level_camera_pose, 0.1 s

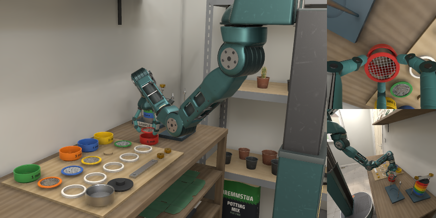R -54 448 1397, 0 100 0, -45 0 -89, 67, tips 0 -40 152, 37 21 152, -36 21 152. Base. Camera 509, 0 25 97, 100 -2 0
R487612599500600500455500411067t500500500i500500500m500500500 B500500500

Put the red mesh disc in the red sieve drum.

R487613599500600500455500411052t500510497i486491496m514493496
